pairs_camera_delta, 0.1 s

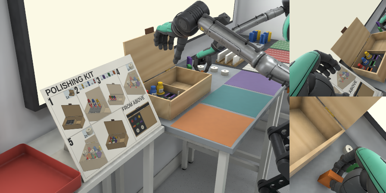R 290 -125 1650, -1 90 43, -94 -15 30, 11, tips 15 33 124, 23 59 125, 7 59 125, -10 40 62, -21 39 56. L 85 -135 1003, -11 70 71, 26 71 -66, 51, tips 15 -14 125, 21 -80 125, 4 -80 125, -12 -81 122, -28 -83 110. Base. Camera 1439, 0 -91 -42

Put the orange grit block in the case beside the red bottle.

R: position x=+0 y=+0 z=+0 grip=-11 thumb thumb_x=+1 thumb_y=+13 thumb_z=-4 index index_x=-1 index_y=-7 index_z=-2 middle middle_x=+0 middle_y=-6 middle_z=-2 ring ring_x=+0 ring_y=+0 ring_z=-3 little little_x=+1 little_y=+1 little_z=-2 | L: grip=+1 thumb thumb_x=+0 thumb_y=+0 thumb_z=+0 index index_x=+0 index_y=+0 index_z=+0 middle middle_x=+0 middle_y=+0 middle_z=+0 ring ring_x=+0 ring_y=+0 ring_z=+0 little little_x=+0 little_y=+0 little_z=+0 | base forward=+0 left=+0 turn_left=+0.0
